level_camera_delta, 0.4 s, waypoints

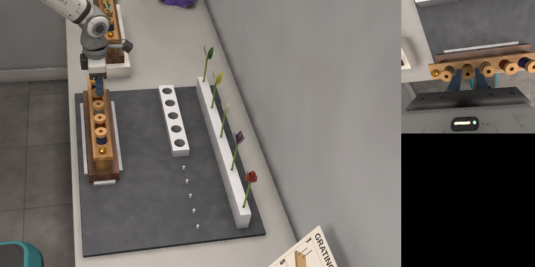R -203 990 1161, 3 100 1, 17 0 -99, 31. Base. Camera 1154, 7 70 71, 100 -9 0

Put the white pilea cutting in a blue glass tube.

R648484494500535457490
